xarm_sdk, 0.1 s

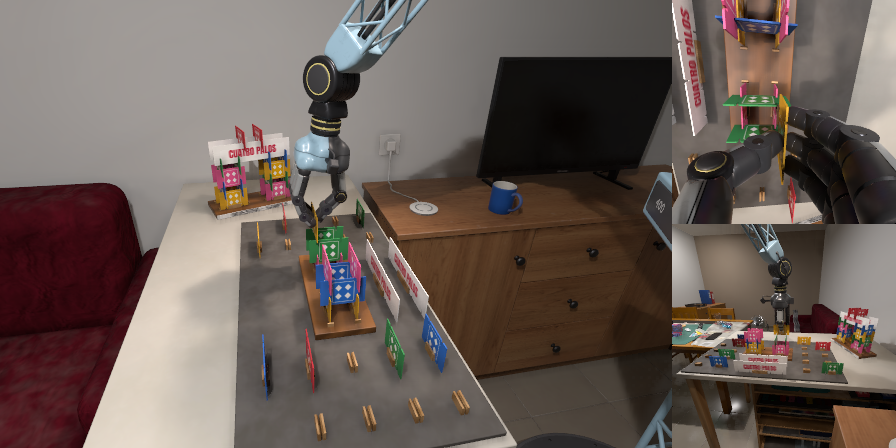R 786 -9 175, 11 7 -99, 83 54 13, 0, tips 0 -12 176, 30 8 178, 0 8 178, -30 8 178. Base. Camera 471 686 552, 31 -82 -47, -93 -36 2
arm.set_servo_cartesian([786.5, -8.7, 175.1, 172.5, 0.1, 122.9])
arm.set_gripper_position(0)
arm.move_thumb(0.0, -12.2, 175.5)
arm.move_index(30.3, 8.3, 178.2)
arm.move_middle(0.0, 8.0, 178.2)
arm.move_ring(-30.3, 7.9, 178.3)
base.move(0.0, 0.0, 0.0)

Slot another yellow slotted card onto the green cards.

arm.set_servo_cartesian([786.4, -8.8, 165.4, 172.5, 0.1, 122.9])
arm.move_thumb(0.0, -2.0, 170.7)
arm.move_index(30.3, 1.6, 175.1)
arm.move_middle(0.0, 1.8, 175.5)
arm.move_ring(-30.3, 1.7, 175.2)
